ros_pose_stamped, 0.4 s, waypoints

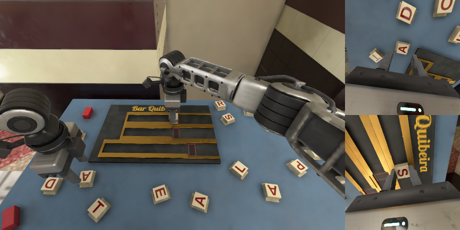R 536 -2 35, 0 -1 -100, 100 -2 0, 33. L 313 244 69, 0 0 -100, 100 9 0, 48. Base. Head 0 46. Camera 120 0 467, 70 0 -72, 0 -100 0
right_pose: {position: {x: 0.5355, y: -0.0016, z: 0.0346}, orientation: {x: 0.713, y: 0.701, z: -0.002, w: 0.002}}
right_gripper: {position: 0.0328}
left_pose: {position: {x: 0.3127, y: 0.2443, z: 0.0692}, orientation: {x: 0.675, y: 0.738, z: -0.001, w: 0.001}}
left_gripper: {position: 0.0482}
base: {forward: 0.0000, left: 0.0000, turn_left: 0.000}
head: {pan: 0.000, tilt: 0.801}

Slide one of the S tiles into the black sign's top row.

right_pose: {position: {x: 0.5355, y: 0.0144, z: 0.0326}, orientation: {x: 0.713, y: 0.701, z: 0.001, w: -0.003}}
right_gripper: {position: 0.0218}
left_pose: {position: {x: 0.3127, y: 0.2463, z: 0.0352}, orientation: {x: 0.675, y: 0.738, z: -0.001, w: 0.001}}
base: {forward: 0.0002, left: -0.0002, turn_left: 0.000}
